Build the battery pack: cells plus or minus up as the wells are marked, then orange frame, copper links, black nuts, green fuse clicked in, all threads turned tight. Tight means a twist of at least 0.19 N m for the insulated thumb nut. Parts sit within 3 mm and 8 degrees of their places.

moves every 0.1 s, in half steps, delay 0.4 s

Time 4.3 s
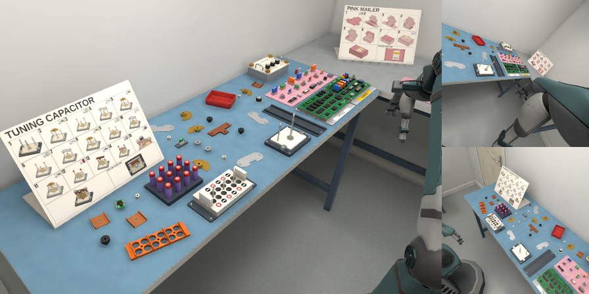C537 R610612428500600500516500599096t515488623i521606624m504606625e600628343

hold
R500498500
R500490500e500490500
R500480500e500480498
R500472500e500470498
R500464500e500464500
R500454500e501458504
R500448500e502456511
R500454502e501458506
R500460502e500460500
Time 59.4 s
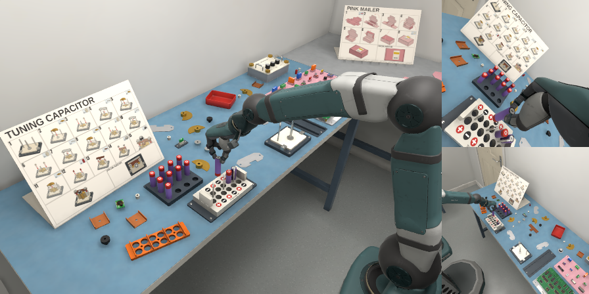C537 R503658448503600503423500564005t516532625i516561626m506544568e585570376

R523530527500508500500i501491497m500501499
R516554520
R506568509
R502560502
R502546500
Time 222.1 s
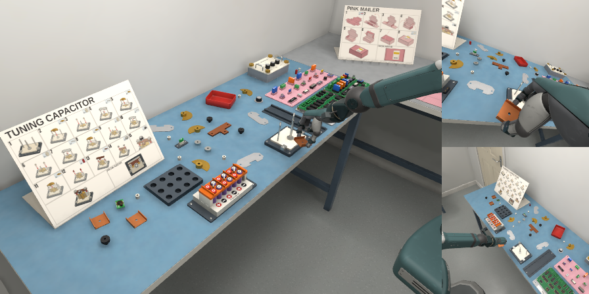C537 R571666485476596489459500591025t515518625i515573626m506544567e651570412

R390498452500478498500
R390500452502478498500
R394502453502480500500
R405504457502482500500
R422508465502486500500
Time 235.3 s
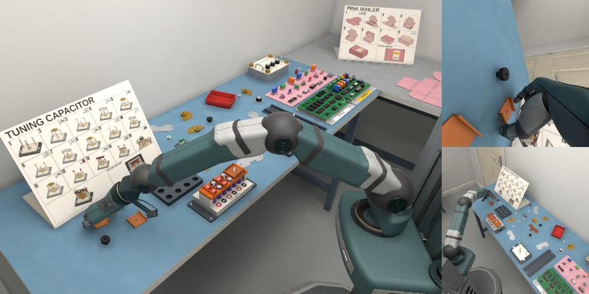C537 R418694418464581547421500439035t515512625i515582626m506543574e537611412

hold
Ri500495500
Rt500504500i500494500
Rt500504500i500493500
Rt500504500i500493500
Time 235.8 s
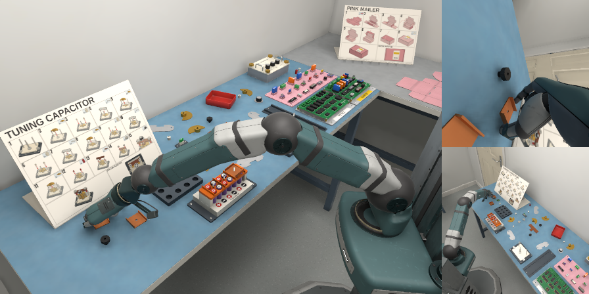C537 R418694418464581547421500439032t515514625i515579626m506543574e537611412

Rt500502499i501496499
Rt500505499i501493498m500500497
Rt500506499
R500500498t500507499m500500497
Rm500500497
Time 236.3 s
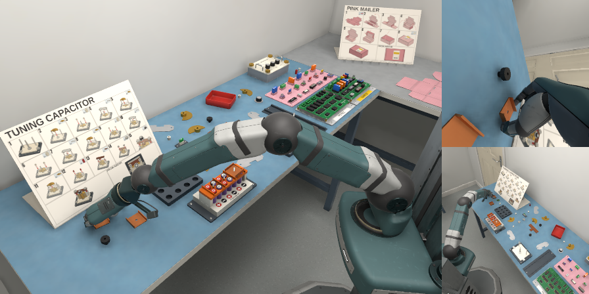C537 R418694418464581547421500439026t515518625i515574626m506543574e537611412

R500498500496504499500
R500498502493506496500m500500497
R497498503488512491500
R495498503482518488500
R495498503478522487500m500501498
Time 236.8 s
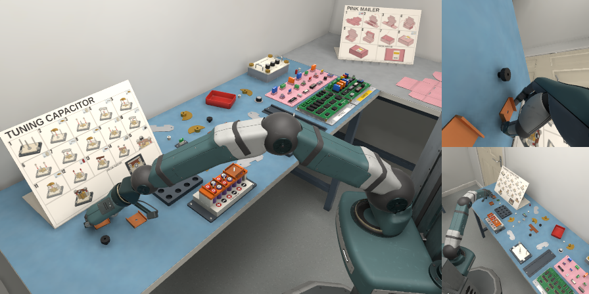C537 R418694417464581547421500439025t515518624i515572625m506543570e537611412

R498498502476524487500
R497498503476526487500
R497498503478528489500
R495498503477528491500
R497500505477530493500
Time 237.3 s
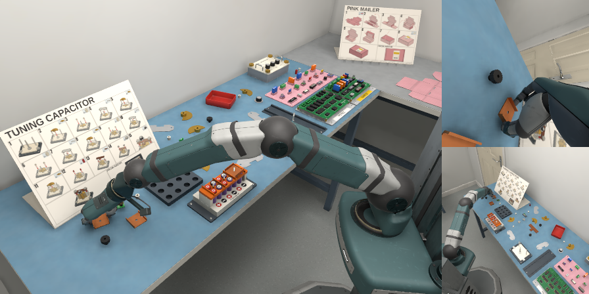C537 R418694418479590538412500452025t515518624i515573625m506544567e536614413

R497500505477530495500
R499498504478530495500
R499498504478530497500t502506499
R499500504478530499500
R499500506480530500500
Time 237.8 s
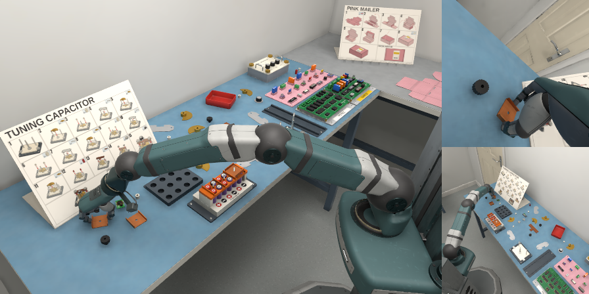C537 R418694418495598520403500477026t515518624i515573625m506544566e533620415

R499500504480530500500
R501500504479530502500
R501498504479530504500
R503500505478530506500
R503502505478530506500
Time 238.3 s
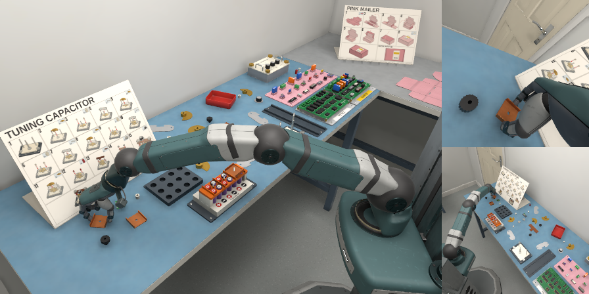C537 R418694418500600500400500506026t516518624i515573625m506544566e533622416

R503500505478530508500
R503500505478528509500
R503500505480526508500
R503496503484520507500
R502484502489514506500
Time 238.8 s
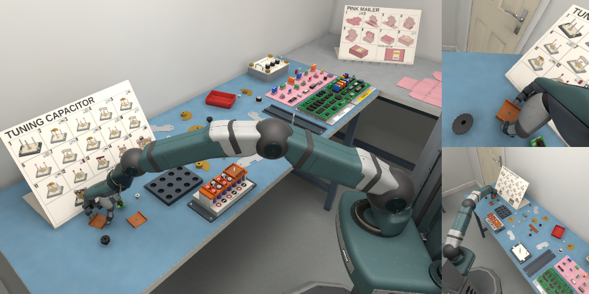C537 R418694419493598480406500534026t516518624i515572625m506544566e534618417

R502466500493508505500t499506500
R500440500
R502420500
R505410503
R513412505500500498500
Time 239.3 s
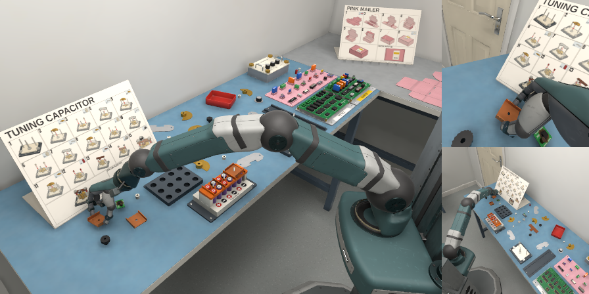C537 R418691419481593468414500551026t516518624i515572625m506544566e536613418

R534432513
R557454522502502498500
R580474529502502498500
R597490535505502497500
R604498539505502497500
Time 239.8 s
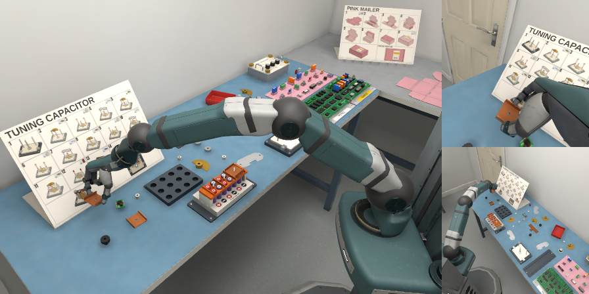C537 R419672420480593468415500552026t515518625i515572625m506544566e542604418

R606500541505504495500
R606502541505504495500
R604500541505504495500
R604500541505504495500
R605500543505506495500
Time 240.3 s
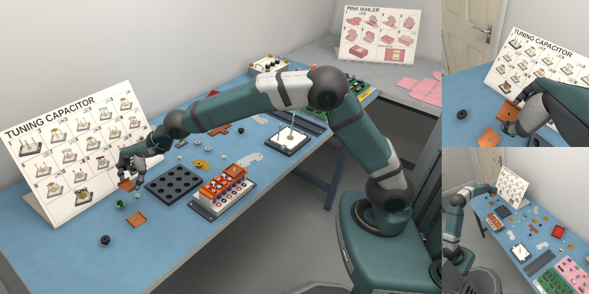C537 R444666429480594471416499554026t515518625i515572625m506544566e559585419

R605500543505508495500
R606500541505508495500
R606500541505508495500
R601500542505510495500
R590504538503510495500t501507499
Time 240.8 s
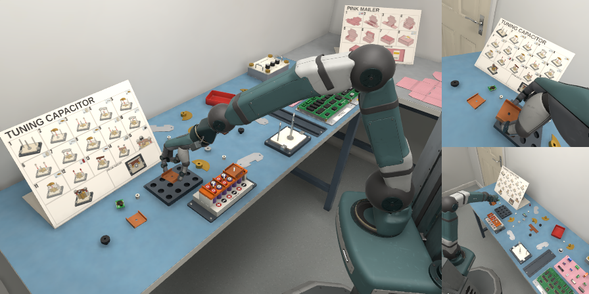C537 R473666440482595476419499558026t515518625i515572625m506544566e580573420

R575510532503508497500
R550512523503506497500
R529510516
R512506509
hold
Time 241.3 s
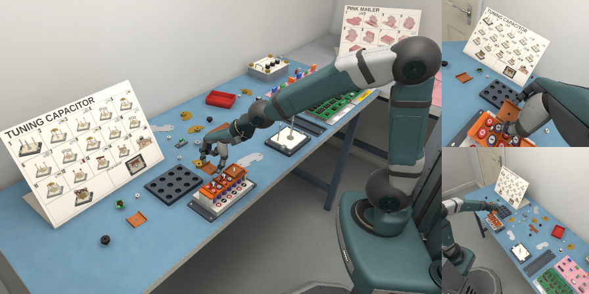C537 R499666449483597481424499565026t515518625i515572625m506544566e599567417

hold
hold
R509506498498502498500t501510499i501491499m500500499
R516510491495502495500t501511498m500500498
R516516491495502493500i501490498
R509518494m500500498
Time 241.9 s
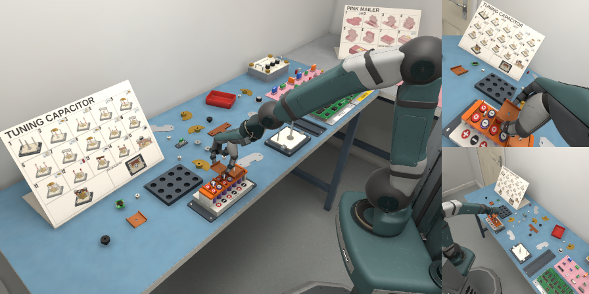C537 R505668452484597482425499566026t515518625i515573625m506544566e603567416

R504516499i501489498
R502510500m500501499
R500506500
hold
hold
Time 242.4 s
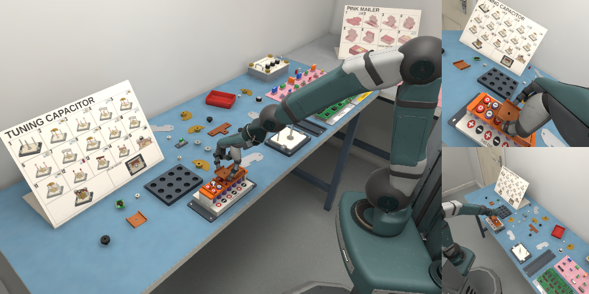C537 R508672450487597480426504567025t515519624i515573625m506544564e603567416

hold
R500504500
R500510498
R500512498
R500510498500498498500
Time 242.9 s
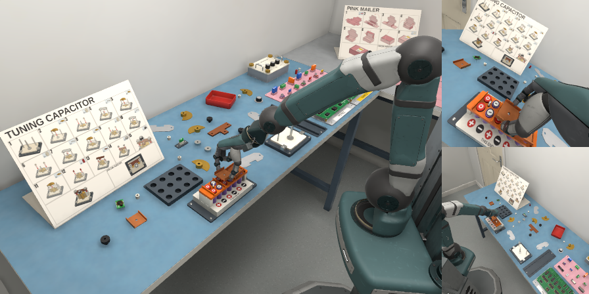C537 R508673450487597480426504567025t516519624i515573625m506545563e602567416

R498508500505490495500
R498504500509484494500
R502502500502498500500
R503502503490518508500
R504502501485524511500
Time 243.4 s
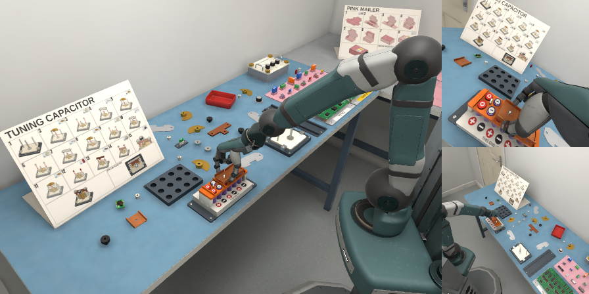C537 R508675450488597480425504566025t516519624i515573625m506545563e601567417

R502502500488520510500
R498502498498502502500
R497500497508486493500
R498500500508486491500
hold
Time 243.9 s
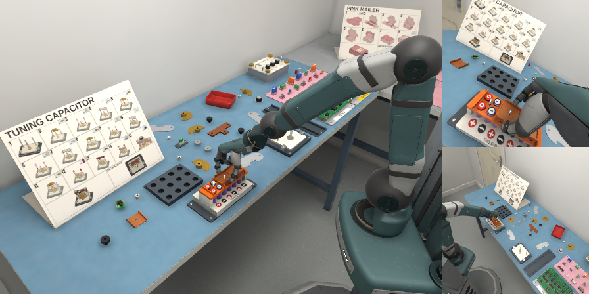C537 R508676450483596477430504571025t515519624i515573625m506545563e600567417

R500500500502498498500
R500500500
R500500500500500500500
hold
Rt500507499i501492499
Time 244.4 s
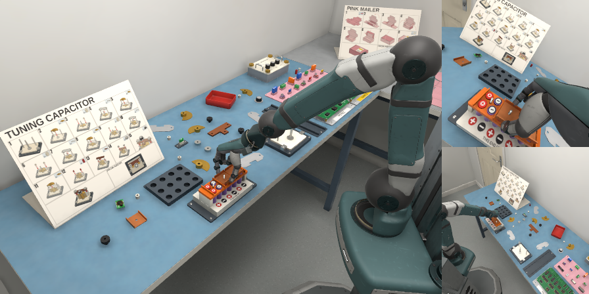C537 R508676450488597480426505567025t515519624i515573625m506545563e600567417

Rt500502500i500497500
Rt500499500i500501500
Rt500497500i500503500
Rt500495500i500505500
Rt500493500i500508500m500499505
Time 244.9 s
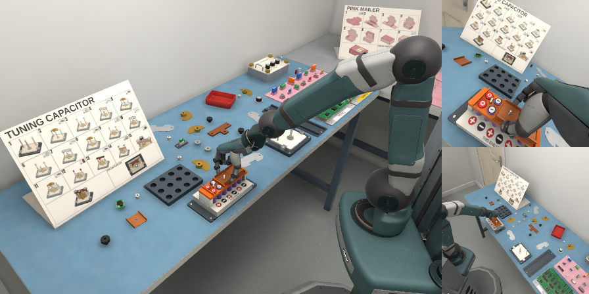C537 R508676450488597480425504566026t515518624i515573625m506545563e600567417

Rt500496500i500506500m500498507
Rt500499500m500498508
R500498500i501500500m500500506
R500490500m500500504
R498478500500498500500
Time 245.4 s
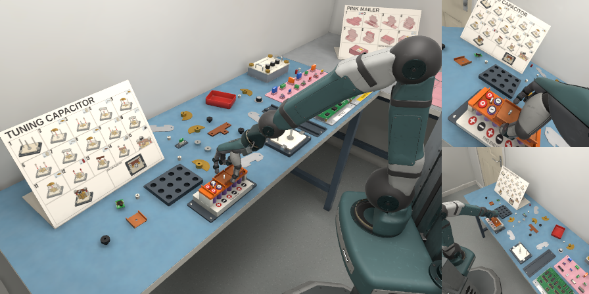C537 R508676450488597480425504566035t515512624i515580626m506545566e600567417

R493466496502494498500
R485462493505490497500m500500501
R476470489507482495500
R467480483509476494500
R459490479512472492500
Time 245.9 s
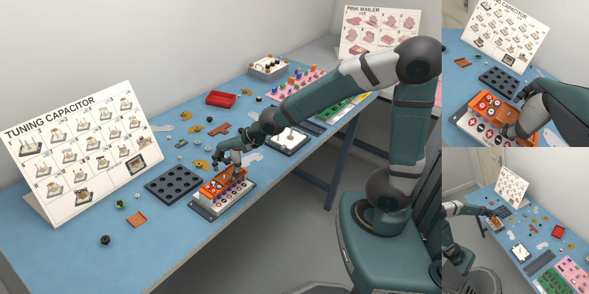C537 R508673450488597480425504566035t515512624i515581626m506543573e601567417

R458496479514470493500
R456500478514468493500
R458500477515468495500
R458500475515468497500
R460500475515468497500
